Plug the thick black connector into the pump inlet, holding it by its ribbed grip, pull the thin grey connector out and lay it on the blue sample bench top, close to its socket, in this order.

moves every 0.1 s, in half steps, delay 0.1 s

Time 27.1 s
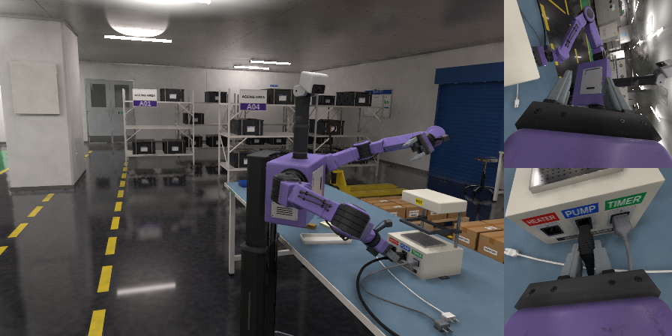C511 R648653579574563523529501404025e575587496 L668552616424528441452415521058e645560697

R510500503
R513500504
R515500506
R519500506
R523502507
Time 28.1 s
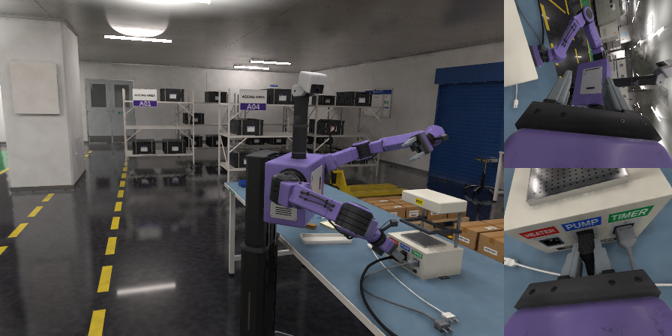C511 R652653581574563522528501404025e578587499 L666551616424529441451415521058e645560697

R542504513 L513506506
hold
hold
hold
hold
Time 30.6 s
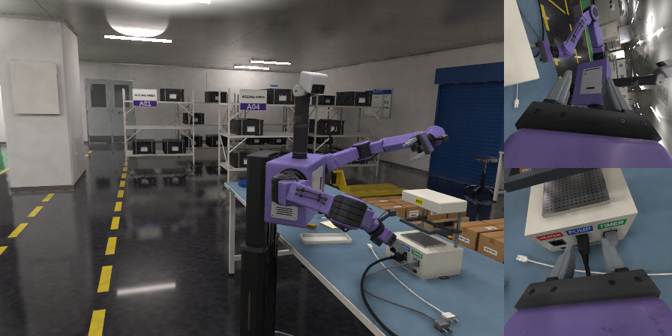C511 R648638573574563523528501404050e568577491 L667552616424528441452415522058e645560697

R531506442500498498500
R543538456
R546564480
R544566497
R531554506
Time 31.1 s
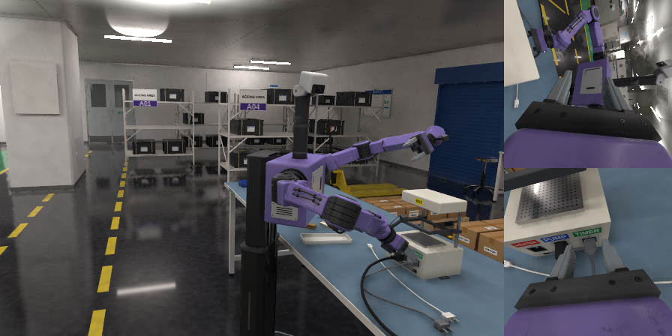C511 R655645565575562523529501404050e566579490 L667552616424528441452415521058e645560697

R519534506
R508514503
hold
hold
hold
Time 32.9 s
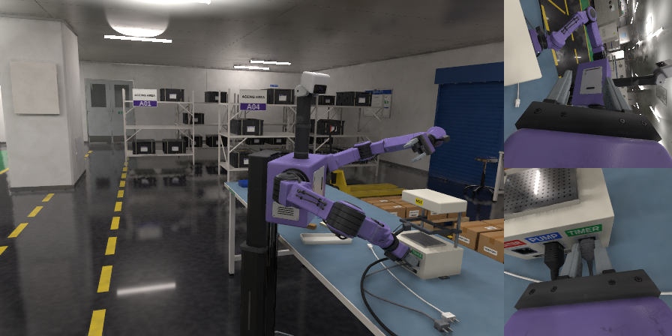C511 R658651565575561524529500404026e568584491 L669552617424528441452415522058e645560697

R469498490
hold
R502502504
hold
hold
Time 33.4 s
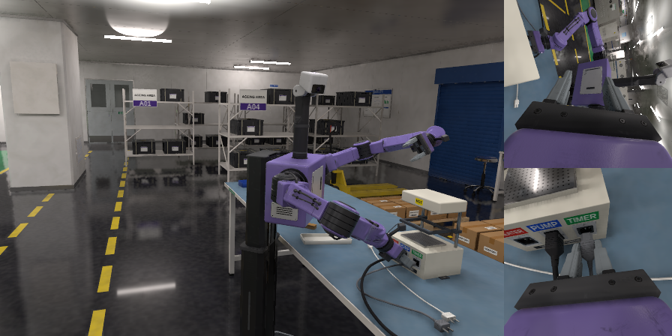C511 R653651564575562523529501404026e564584490 L668552616424528441452415522058e645560697

R498498498
R498498498
hold
R498498498
R498498498
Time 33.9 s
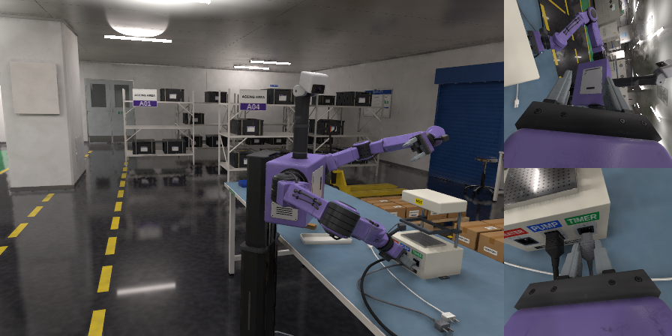C511 R653650564575562523529501404026e565584490 L668552616424528441452415521058e645560697

hold
hold
hold
hold
R503508477500492500500
R507516455500484498500
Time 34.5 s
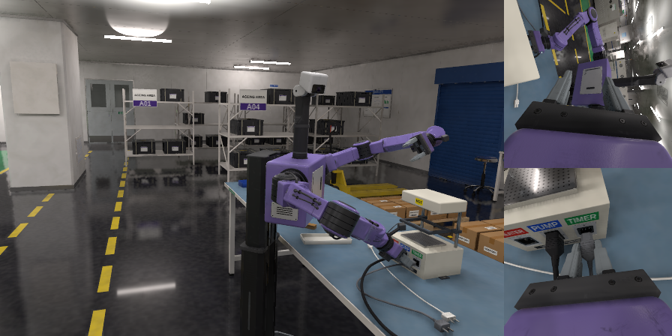C511 R653650564575562523529501404026e564583489 L668552616424528441452415521058e645560697

R506526447500480498500
R503532459500480500500
R501538478500482500500
R503538490500486500500
R500530498500492500500
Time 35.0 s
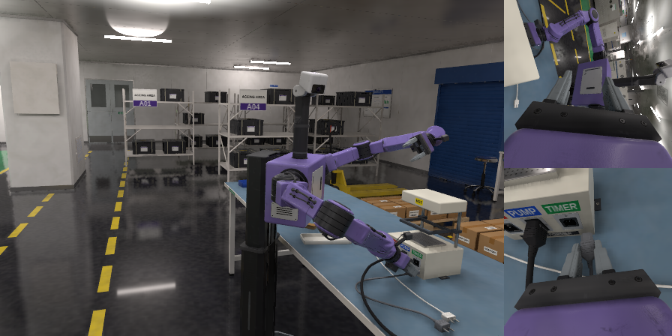C511 R654657555571562534543500410026e560583487 L668552616424528441452415521058e645560697

R500520500
hold
hold
hold
hold
hold
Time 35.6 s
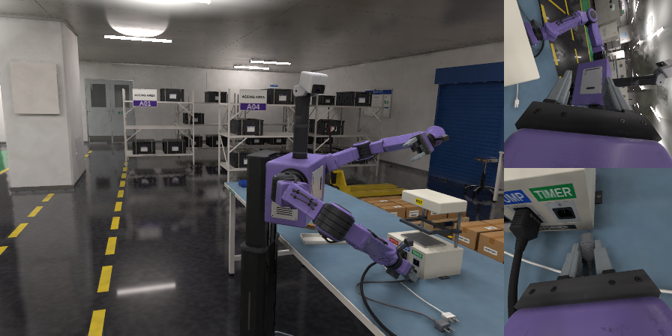C511 R654661555570562535545500411026e560585488 L668552616424528441452415522058e645560697

hold
R500500502
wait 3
R500500500500500500522
hold
hold
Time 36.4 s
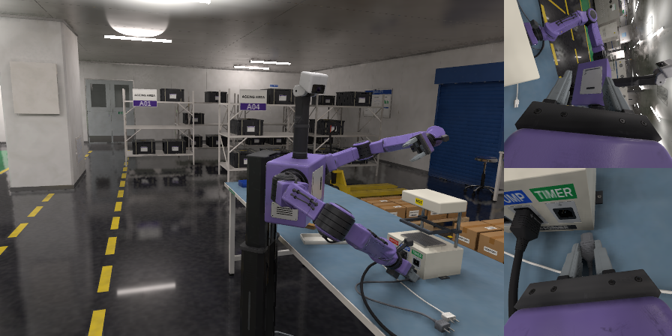C511 R654661555570562536545500411037e560585488 L668552616424528441452415521058e645560697

hold
R498494500
R491464495
R483430492
R476406487
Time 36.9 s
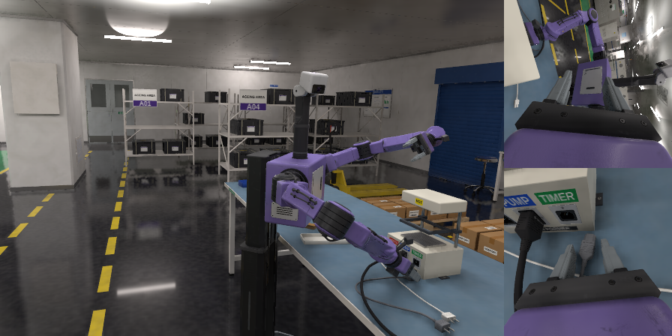C511 R653655554570562536545501411048e558580487 L668552616424528441452415521058e645560697

R472400485
R470400484
R468400482500498502522
R466402482e440416501
R466406482500500500500e436424506
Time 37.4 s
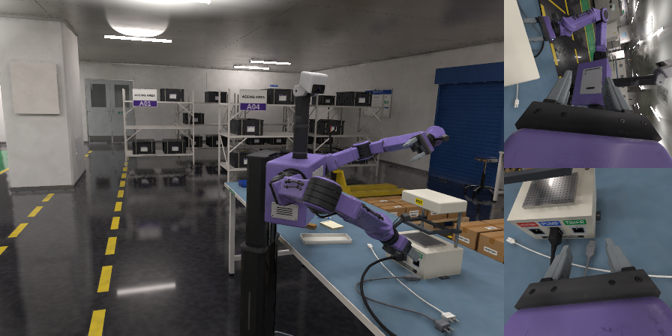C511 R645632550570562536545501411070e547561485 L668552616424528441452415522058e645560697

R472430487e451444508
R485458492e471462508
R496484497e491482505
R500496498e498492502
Re500498502
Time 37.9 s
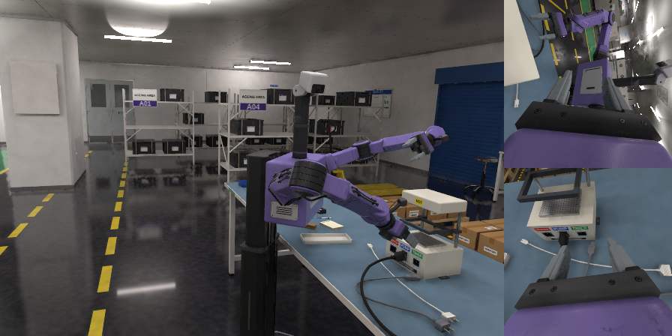C511 R642622549570562536545501411070e540554486 L667552616424528441452415522058e645560697

hold
hold
hold
hold
hold
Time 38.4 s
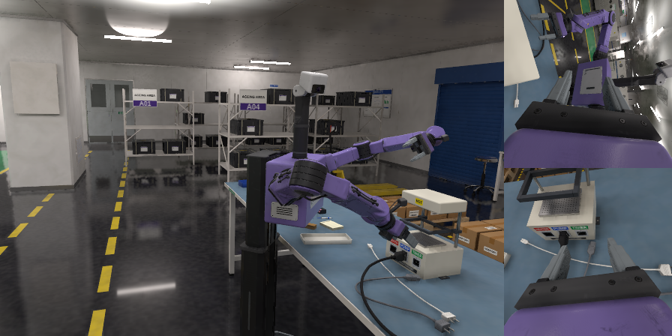C511 R642622549570562536545500411070e540553487 L668552616424528441452415521058e645560697

hold
hold
hold
hold
hold
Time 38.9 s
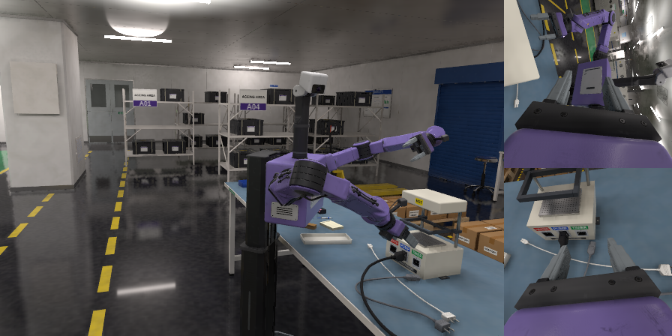C511 R642622549570562536545500411070e540553487 L668552616424528441452415521058e645560697

done
